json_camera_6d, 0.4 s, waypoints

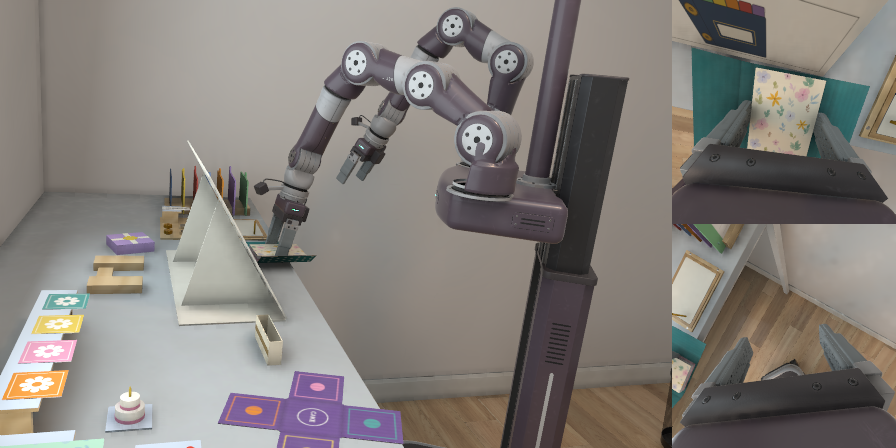R 46 -137 1752, -47 75 46, 56 -14 82, 94. L -144 55 1477, -31 94 16, -34 -27 90, 87. Base. Camera 1278, 9 -96 -25
{"right": {"position": [0.046, -0.137, 1.752], "rotation": [-0.681, -0.642, 0.351, 0.557, -0.144, 0.818], "gripper": 0.094}, "left": {"position": [-0.144, 0.055, 1.477], "rotation": [-0.888, -0.227, -0.400, -0.338, -0.267, 0.902], "gripper": 0.087}, "base": [0.000, 0.000, 0.000]}

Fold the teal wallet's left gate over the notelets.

{"right": {"position": [0.046, -0.137, 1.751], "rotation": [-0.689, -0.638, 0.345, 0.551, -0.152, 0.820], "gripper": 0.094}, "left": {"position": [-0.144, 0.055, 1.476], "rotation": [-0.882, -0.225, -0.414, -0.352, -0.270, 0.896], "gripper": 0.094}, "base": [0.000, 0.000, 0.000]}
